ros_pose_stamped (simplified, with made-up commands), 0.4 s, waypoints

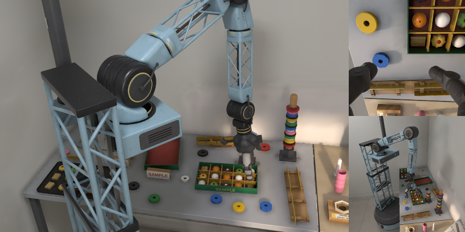R 562 -19 909, 12 -13 -98, 72 69 0, 80, tips 0 -58 176, 30 125 156, 0 45 178, -30 121 160. Base. Camera -409 -1048 2009, 44 74 -51, 84 -54 -6
pose: {position: {x: 0.5617, y: -0.0189, z: 0.9091}, orientation: {x: 0.390, y: 0.917, z: -0.034, w: 0.081}}
gripper: {position: 0.0803}
thumb: {thumb_x: 0.0000, thumb_y: -0.0583, thumb_z: 0.1761}
index: {index_x: 0.0303, index_y: 0.1250, index_z: 0.1565}
middle: {middle_x: 0.0000, middle_y: 0.0452, middle_z: 0.1783}
ring: {ring_x: -0.0303, ring_y: 0.1209, ring_z: 0.1604}
base: {forward: 0.0000, left: 0.0000, turn_left: 0.000}

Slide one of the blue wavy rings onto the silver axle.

pose: {position: {x: 0.5602, y: -0.0872, z: 0.8733}, orientation: {x: 0.462, y: 0.886, z: -0.011, w: 0.025}}
gripper: {position: 0.0636}
thumb: {thumb_x: 0.0000, thumb_y: -0.0460, thumb_z: 0.1760}
index: {index_x: 0.0303, index_y: 0.1241, index_z: 0.1569}
middle: {middle_x: 0.0000, middle_y: 0.0401, middle_z: 0.1778}
ring: {ring_x: -0.0303, ring_y: 0.1248, ring_z: 0.1567}
